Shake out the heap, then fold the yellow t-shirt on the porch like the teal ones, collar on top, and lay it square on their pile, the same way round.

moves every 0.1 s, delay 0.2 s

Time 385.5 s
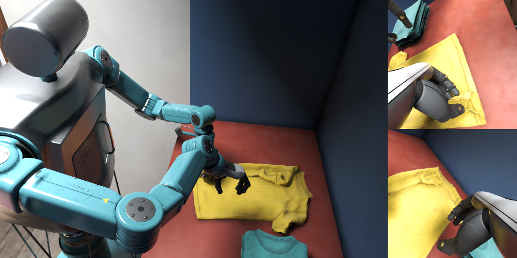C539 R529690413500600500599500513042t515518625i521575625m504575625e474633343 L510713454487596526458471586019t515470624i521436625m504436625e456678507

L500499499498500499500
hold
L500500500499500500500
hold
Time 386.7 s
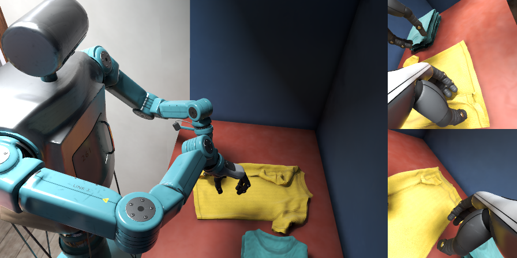C539 R529690413500600500599500513042t515518625i521575625m504575625e474633343 L510706453491598517452481586039t515480624i522426625m504426625e454679509

L517479521496487496500e499496509
L522482527496487496500e500495509
L527485532495486496500
L529489535495487497500
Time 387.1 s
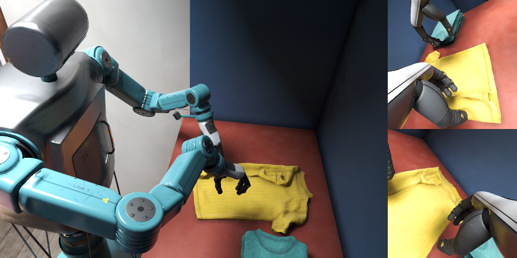C539 R529690413500600500599500513042t515518625i521575625m504575625e474633343 L514696458494599509438490578042t515482624i522425625m504425625e453677513

L526493531497489497500
L521497524498492497500
L512499513
hold
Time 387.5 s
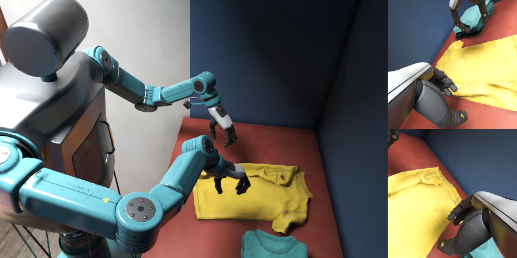C539 R529690413500600500599500513042t515518625i521575625m504575625e474633343 L526690472498600501424498565042t515482624i522425625m504425625e454675516

hold
L500500500
B501500499
L500500500500499500500 B509503490
B523509476
